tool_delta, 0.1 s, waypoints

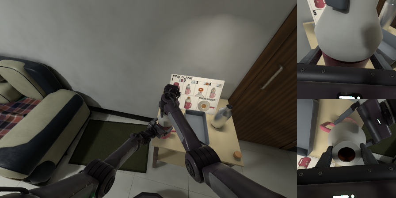R 120 660 459, 0 100 0, -97 0 -24, 62. L 115 766 457, 68 31 66, 70 0 -72, 105. Base. Camera 905, 0 74 67, 100 0 0

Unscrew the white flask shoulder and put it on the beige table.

R500500500500500496490 L501501499500501499489 B500500500
